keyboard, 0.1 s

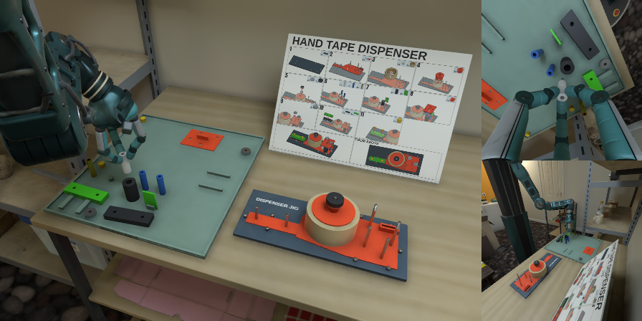R -264 507 649, 0 100 1, -100 0 -8, 12, tips 0 -13 152, 13 7 152, -13 8 152. Base. Camera 614, -1 63 78, 100 1 0

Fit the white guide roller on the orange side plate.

> d18 r8 s13 e1 x12 thumb 0 2 -1 index -1 -1 -1 middle 1 -1 -1
